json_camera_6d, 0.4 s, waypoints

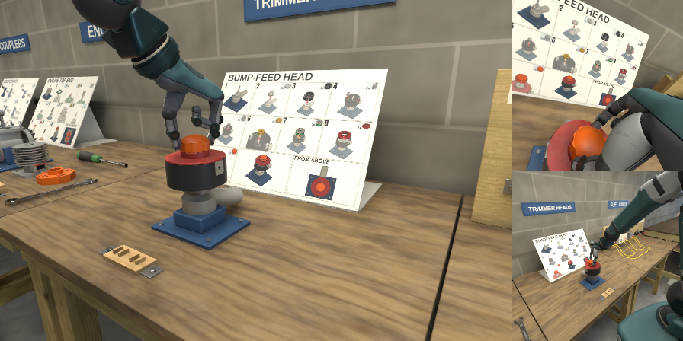R -99 -50 542, -10 86 50, 89 -15 43, 27, tips 19 16 124, 20 73 126, 6 45 63. Base. Camera 263, -2 -96 -29
{"arm": {"position": [-0.099, -0.050, 0.542], "rotation": [-0.444, -0.484, 0.754, 0.890, -0.147, 0.431], "gripper": 0.027, "thumb": [0.019, 0.016, 0.124], "index": [0.020, 0.073, 0.126], "middle": [0.006, 0.045, 0.063]}, "base": [0.000, 0.000, 0.000]}

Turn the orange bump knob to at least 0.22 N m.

{"arm": {"position": [-0.101, -0.051, 0.542], "rotation": [-0.277, -0.637, 0.720, 0.956, -0.106, 0.275], "gripper": 0.012, "thumb": [0.028, 0.050, 0.114], "index": [0.020, 0.041, 0.114], "middle": [0.006, 0.045, 0.063]}, "base": [0.000, 0.000, 0.000]}
